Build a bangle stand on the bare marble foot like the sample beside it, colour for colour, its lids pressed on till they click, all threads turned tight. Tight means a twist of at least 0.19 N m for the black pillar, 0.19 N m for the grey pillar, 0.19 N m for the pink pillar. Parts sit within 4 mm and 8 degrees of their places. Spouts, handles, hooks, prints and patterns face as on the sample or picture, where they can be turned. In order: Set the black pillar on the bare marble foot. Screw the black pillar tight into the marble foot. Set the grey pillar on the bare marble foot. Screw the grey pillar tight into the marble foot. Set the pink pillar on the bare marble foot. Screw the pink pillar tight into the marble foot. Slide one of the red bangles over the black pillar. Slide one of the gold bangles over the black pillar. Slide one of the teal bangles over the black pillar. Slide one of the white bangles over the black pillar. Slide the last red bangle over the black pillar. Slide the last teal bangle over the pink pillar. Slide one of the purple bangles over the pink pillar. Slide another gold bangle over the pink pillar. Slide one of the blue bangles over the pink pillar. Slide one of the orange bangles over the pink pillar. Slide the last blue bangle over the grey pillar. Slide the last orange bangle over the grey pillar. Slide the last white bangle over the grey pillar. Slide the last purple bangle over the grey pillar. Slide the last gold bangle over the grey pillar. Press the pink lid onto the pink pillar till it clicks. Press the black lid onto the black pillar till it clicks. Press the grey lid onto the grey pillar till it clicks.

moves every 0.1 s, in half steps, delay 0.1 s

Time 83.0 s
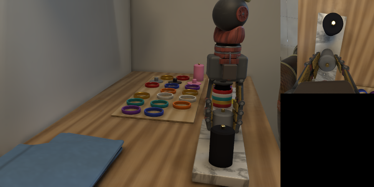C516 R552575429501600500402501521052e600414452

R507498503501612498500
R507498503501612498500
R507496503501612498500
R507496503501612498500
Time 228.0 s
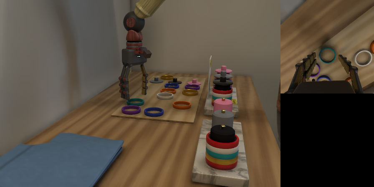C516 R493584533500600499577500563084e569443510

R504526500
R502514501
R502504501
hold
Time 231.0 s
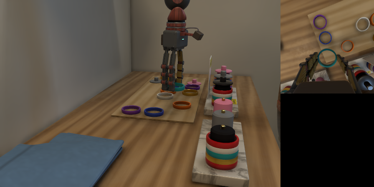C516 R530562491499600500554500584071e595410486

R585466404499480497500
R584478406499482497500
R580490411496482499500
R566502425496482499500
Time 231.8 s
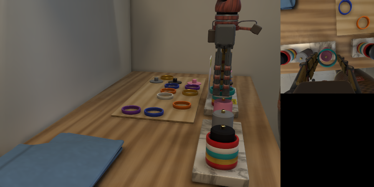C516 R559558457500600501530499595071e614400470

hold
R502496501
hold
R502498501
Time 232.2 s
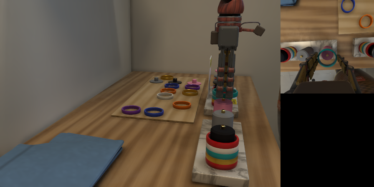C516 R560558456501600500529500596071e614400469

R502508501500498500500
R501522503
R501540503
R501556503
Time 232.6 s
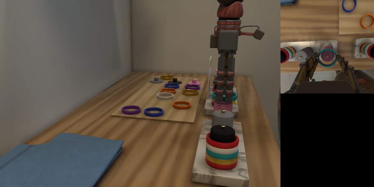C516 R559562456501600500528500596071e612401469

R501566503
R502566501
R506558502
R504544501
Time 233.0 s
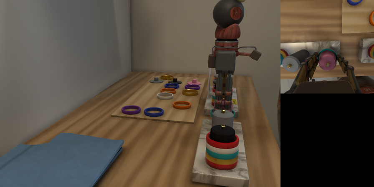C516 R559576456501600500528499596071e602410466

R504530501
R502518501
R503512503
R503512503
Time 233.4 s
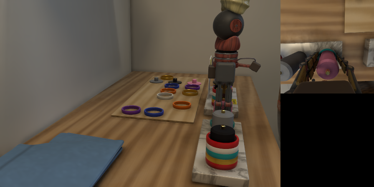C516 R559583456501600500528500596071e597416465

hold
hold
R502498501
hold
R502498501500500500513
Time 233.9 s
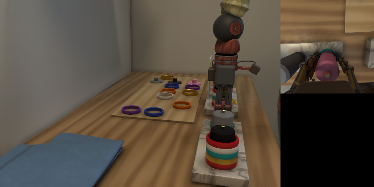C516 R559585456501600500528500596071e595417465

hold
hold
hold
hold
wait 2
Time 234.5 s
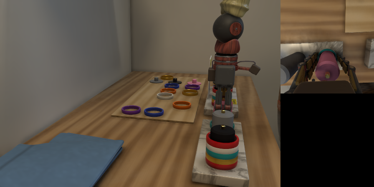C516 R559585456501600500528500596079e595417465

hold
R504494501
R504482501
R502466501
R502436501
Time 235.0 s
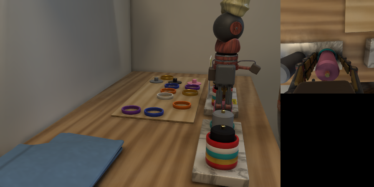C516 R560584456501600500528500596084e596416465

R504414501
R501406503
R500414504
R490430509
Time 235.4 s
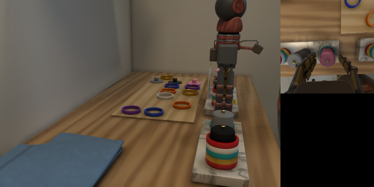C516 R560568456500600500528500596084e607405468

R476450518
R448470540
R423484560
R410500572
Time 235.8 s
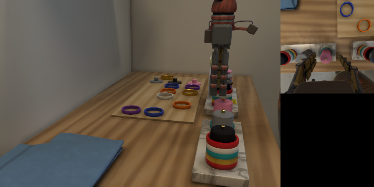C516 R554557460500600500528500596084e611401471

R405512577
R404524576
R406534575
R407540573
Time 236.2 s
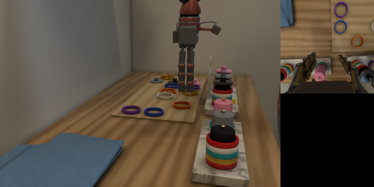C516 R533560476502600499528500596084e598408479

R408542571
R408544571
R410544572
R413542569
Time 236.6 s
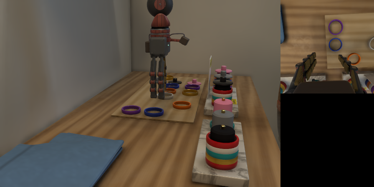C516 R513569491502600499528500596084e582421487

R417540564
R429532554
R445524543
R466514527
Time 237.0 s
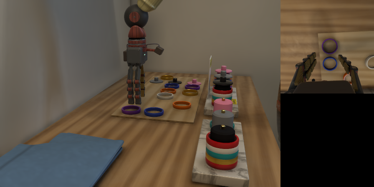C516 R495578504502600499528500596084e570436494

R481508516
R493502508
hold
hold
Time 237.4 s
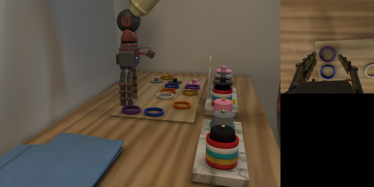C516 R489581509501600500528500596084e567441496

hold
R502506501
R502516501
R504528501
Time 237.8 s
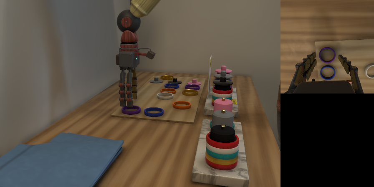C516 R489582509501600500528500596084e567442496

R502530501
R504526501
R504516501
hold
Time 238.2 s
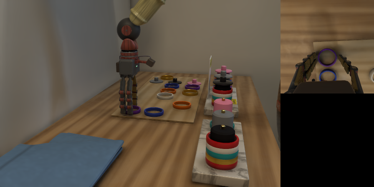C516 R489589509501600500528500596084e565446496

R502498501
hold
hold
R502496501499500502480
hold
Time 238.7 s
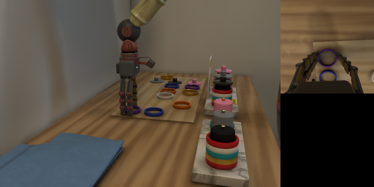C516 R489590509501600500528500596084e565447496

hold
hold
hold
hold
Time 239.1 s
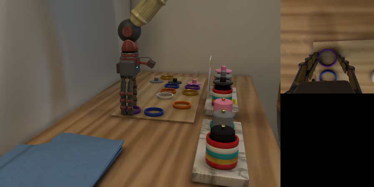C516 R489590509500600500528500596072e565447497

hold
hold
R504490501
R504476501
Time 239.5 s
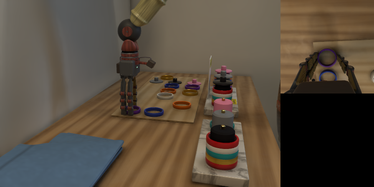C516 R489589509500600500528500596071e565447497

R508460497
R520450488
R541444473
R568442453
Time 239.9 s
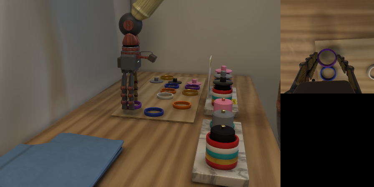C516 R491583507500600500528500596071e568441496

R586442439
R595446432
R595450432
R595452432
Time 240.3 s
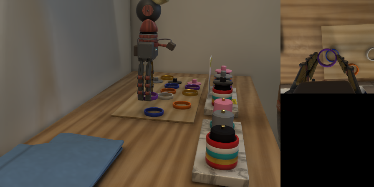C516 R507571495499600500528500596071e580424488

R595452432
R596452430
R599454429
R599460427
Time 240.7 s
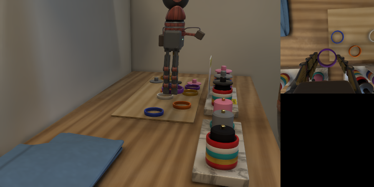C516 R527561480499600500528500596071e595410480

R599472429
R595486432
R586498439
R569508450
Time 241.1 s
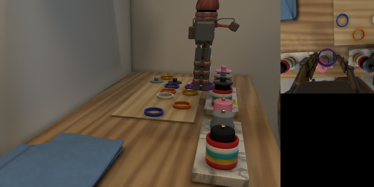C516 R548555465499600501528500596071e610401473

R550510466
R531508480
R519506490
hold
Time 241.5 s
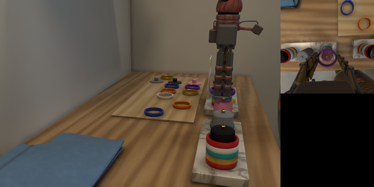C516 R559558456500600500528500596071e614400470

hold
hold
hold
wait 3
R501510503
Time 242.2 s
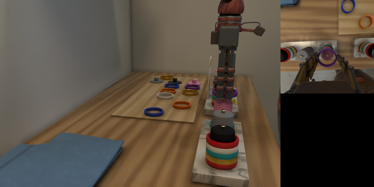C516 R560558456500600500528500596071e614400469

R501526503
R503550503
R502564501
R502568501
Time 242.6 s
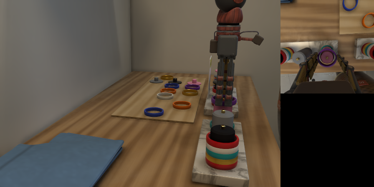C516 R560566456501600500528500596071e610404468

R502560501
R504542501
R504526501
R504516501
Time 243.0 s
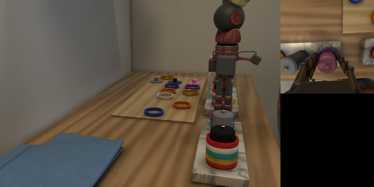C516 R559578456500600500528500596071e600412466

R503514503
R501508503
hold
hold
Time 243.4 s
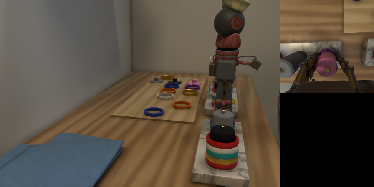C516 R560581456500600500528500596071e598414466

R502500501500500500513
hold
hold
hold
hold
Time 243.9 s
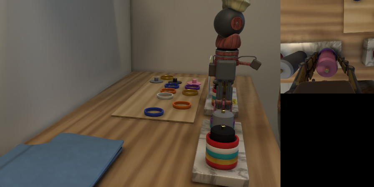C516 R560581456500600500528500596076e598415466

hold
hold
hold
R502488501
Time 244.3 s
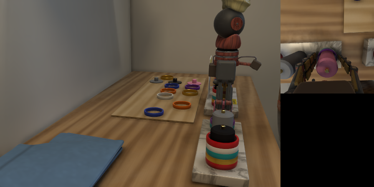C516 R560581456500600500528500596084e598415466

R502476501
R501452503
R503426503
R504412501500498500500
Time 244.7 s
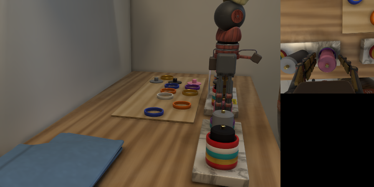C516 R559575456500600500528500596084e601411466

R501412503500496500500
R495428513501490498500
R481450531501486498500
R464472559501482498500
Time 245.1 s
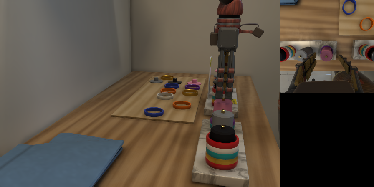C516 R559558458500600500523500597084e613401470

R449488585501482498500
R445498603500480500500
R449504613500480500500
R457510616502480501500
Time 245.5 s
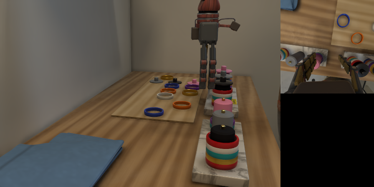C516 R548557476501600499509501600084e609401478

R464514619502480501500
R474518621504480501500
R482518624503480503500
R492520626503480503500
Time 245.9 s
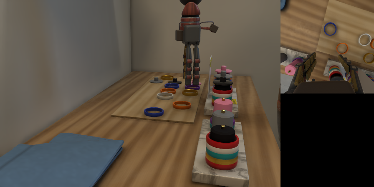C516 R540560501501600499494501600084e602406490

R500520627502480501500
R511520627502480501500
R520518624504480501500
R530518621504480501500
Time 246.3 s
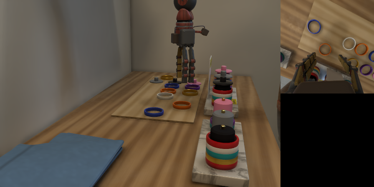C516 R541565528501600498479502598084e599411504

R537518620504480501500
R544526612502480501500
R546534602503480499500
R541542583504480500500
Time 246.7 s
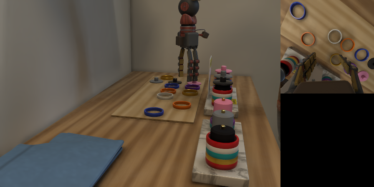C516 R549570553500600498464502593084e601415518

R531546559504482500500
R522540537502484501500
R514528518502488501500
R508514507
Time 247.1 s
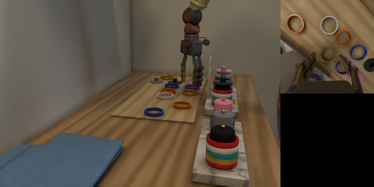C516 R555580565500600499452501588084e600423529

R504504500503498499500
R503498499
hold
hold
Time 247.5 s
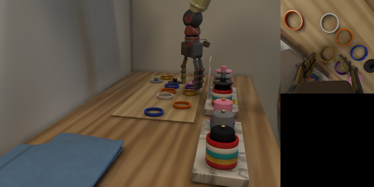C516 R555581566501600500451501587084e600424530

hold
hold
R500496494
hold
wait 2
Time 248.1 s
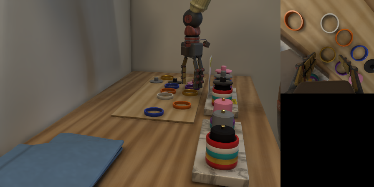C516 R555581565501600500451501587084e600423529

R503506499
R503516499
R501526498
R500530500
R501526498
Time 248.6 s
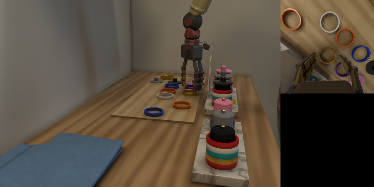C516 R555585565501600500451501587084e598426531

R500516500
hold
hold
hold
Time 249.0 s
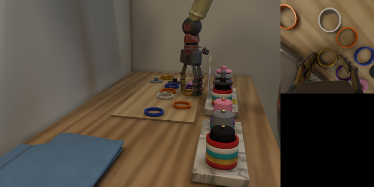C516 R555589565501600500451501587084e597429532

hold
R501498496500500500480
hold
hold
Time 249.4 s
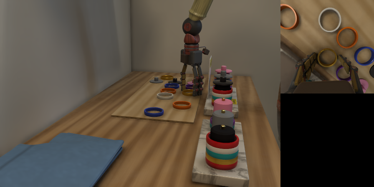C516 R555589565501600500451501587084e597429532

Re491496507
hold
hold
R503496499
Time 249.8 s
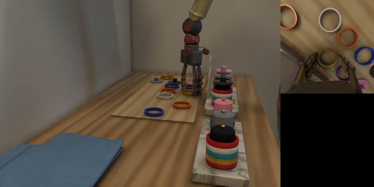C516 R555589565501600500451501587073e596429532

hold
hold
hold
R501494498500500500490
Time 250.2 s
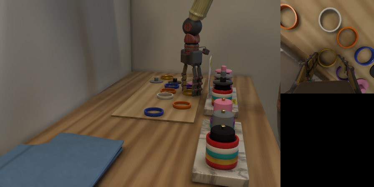C516 R555589565501600500451501587071e596429532

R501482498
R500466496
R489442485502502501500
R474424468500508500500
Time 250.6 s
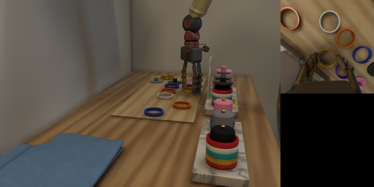C516 R555585565501600500451501587071e597427531

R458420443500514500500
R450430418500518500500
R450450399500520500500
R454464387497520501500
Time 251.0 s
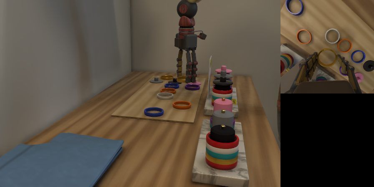C516 R545570552501600501461499592072e599417520

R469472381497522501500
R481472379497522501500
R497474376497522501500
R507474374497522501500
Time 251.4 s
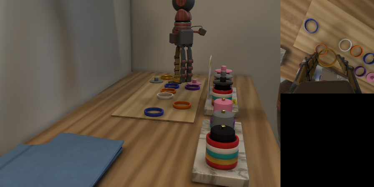C516 R539564526500600501477499597071e598411506

R517474375498522499500
R527476377496522499500
R534476380496522500500
R538476382496522500500
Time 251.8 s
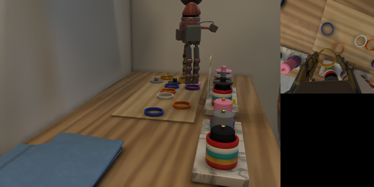C516 R542559500500600501493499600071e603405491

R542478381498522499500
R546484383498522499500
R547490390496522499500
R548498399496524499500
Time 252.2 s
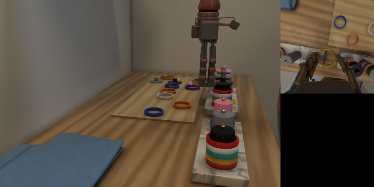C516 R551555474500600501509499600071e610400479

R543508418496522499500
R534512436496520499500e493502469
R523512457496516499500e489504479
R514508475497510501500
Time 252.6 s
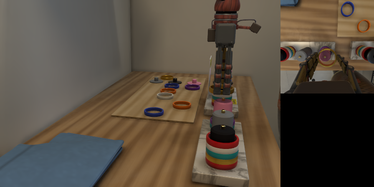C516 R559557458501600501525499597071e613399471

R510504491
hold
R502496501500502500500
hold
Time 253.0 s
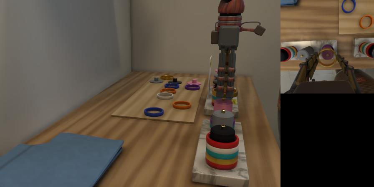C516 R560558455500600500528500596071e613399469

R502498501500500500500
hold
R503496503
R501498503
R501508503
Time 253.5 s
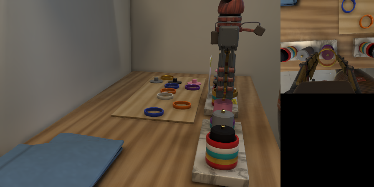C516 R560558455500600500528500596071e613399469

R503522503
R503542503
R503556503
R503558503
